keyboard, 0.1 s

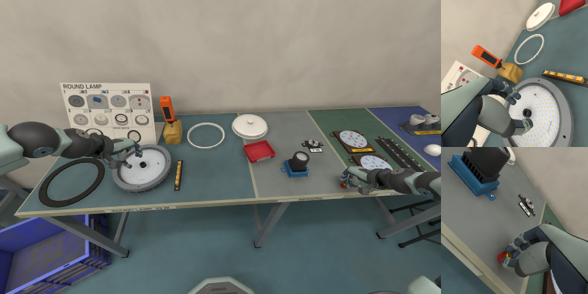R 489 581 348, -1 100 0, -6 -1 100, 8, tips 13 29 104, 18 49 105, 3 50 105, -10 44 102. L -296 453 364, 2 100 1, -28 2 -96, 36, tips 12 -15 104, 20 -63 105, 5 -64 106, -8 -34 55. Base. Camera 1455, 0 73 68, 100 0 0

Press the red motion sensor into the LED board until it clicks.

R> x8 L> x1
